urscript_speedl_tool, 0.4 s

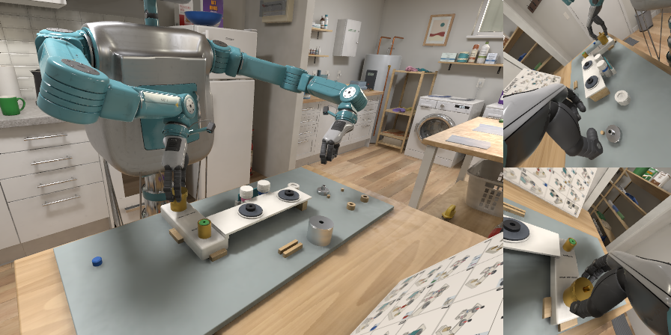R -171 338 625, 1 100 -2, -3 -2 -100, 47, tips 15 14 125, 24 76 125, 6 76 125. L 257 314 809, -1 100 -2, 56 2 83, 23, tips 16 -20 107, 17 -73 107, 6 -44 74. Base. Camera 436, 2 39 92, 100 -5 0

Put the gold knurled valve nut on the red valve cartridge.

speedl(in_tool([0.000, 0.000, 0.000, 0.02, 0.01, -1.45]), a=5) # right
rq_move(108) # right
set_thumb([-0.001, -0.010, 0.000]) # right
set_index([0.000, 0.010, 0.000]) # right
set_middle([0.000, 0.010, 0.000]) # right
speedl(in_tool([0.000, 0.000, 0.000, 0.00, 0.00, 0.00]), a=5) # left
rq_move(192) # left
set_thumb([0.000, 0.000, 0.000]) # left
set_index([0.000, 0.000, 0.000]) # left
set_middle([0.000, 0.000, 0.000]) # left
set_base([0.000, 0.000, 0.000])
